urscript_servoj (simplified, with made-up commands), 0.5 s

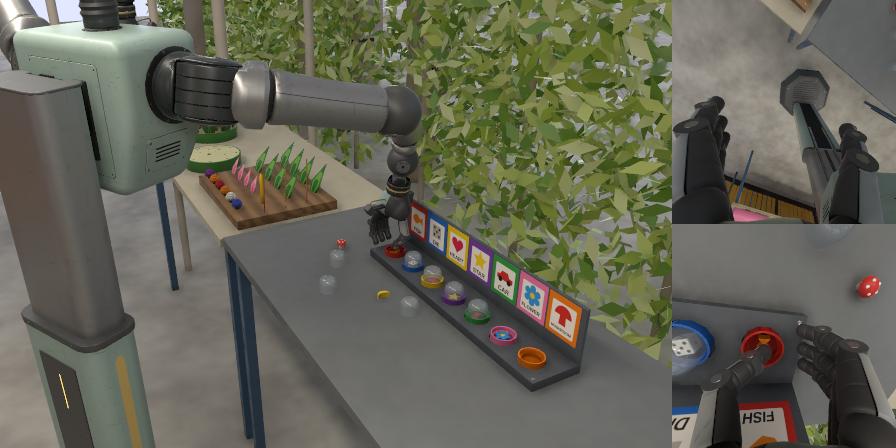R joints 77 40 -103 69 -60 5 46, 599 -284 49, 4 17 -99, 27 95 17, 29, tips 0 -24 145, 23 23 147, 0 23 147, -23 23 147. L joints 165 58 -120 143 -83 51 -101, 299 262 460, -1 -1 -100, 1 -100 1, 126, tips 0 76 145, 23 -74 147, 0 -74 147, -23 -74 147. Torso joints 845. Base. Camera -659 -998 780, 74 52 -43, 57 -82 -2
right: servoj([1.3404, 0.6984, -1.7938, 1.2112, -1.0438, 0.0895, 0.8005])
right: rq_move(197)
right: set_thumb([0.000, -0.024, 0.145])
right: set_index([0.023, 0.023, 0.147])
right: set_middle([0.000, 0.023, 0.147])
right: set_ring([-0.023, 0.023, 0.147])
left: servoj([2.8752, 1.0123, -2.0883, 2.5043, -1.4551, 0.8876, -1.7645])
left: rq_move(0)
left: set_thumb([0.000, 0.076, 0.145])
left: set_index([0.023, -0.074, 0.147])
left: set_middle([0.000, -0.074, 0.147])
left: set_ring([-0.023, -0.074, 0.147])
set_torso([0.845])
set_base([0.000, 0.000, 0.0000])

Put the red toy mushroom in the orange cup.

right: servoj([1.3610, 0.7431, -1.7859, 1.2444, -1.0669, 0.0956, 0.7886])
right: rq_move(194)
right: set_thumb([0.000, -0.026, 0.145])
left: servoj([2.8751, 1.0122, -2.0887, 2.5036, -1.4556, 0.8874, -1.7654])
set_base([0.000, 0.000, 0.0001])
